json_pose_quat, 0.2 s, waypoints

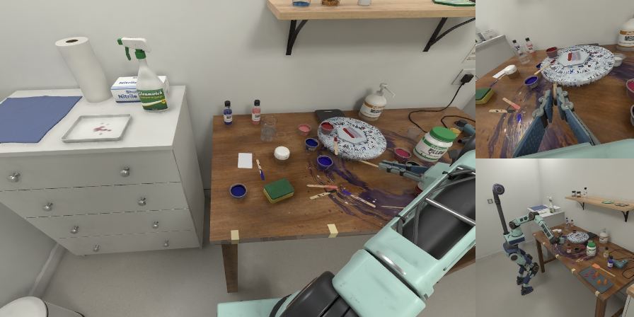R 479 -440 95, 78 45 -43, 50 -86 1, 10. Base. Head -4 45. Camera 1 129 648, 71 -5 -71, -7 -100 0
{"arm": {"position": [0.479, -0.440, 0.095], "rotation": [0.135, -0.816, -0.223, -0.516], "gripper": 0.010}, "base": [0.000, 0.000, 0.000], "head": [-0.069, 0.784]}

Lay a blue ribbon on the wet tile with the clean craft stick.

{"arm": {"position": [0.479, -0.440, 0.120], "gripper": 0.009}}
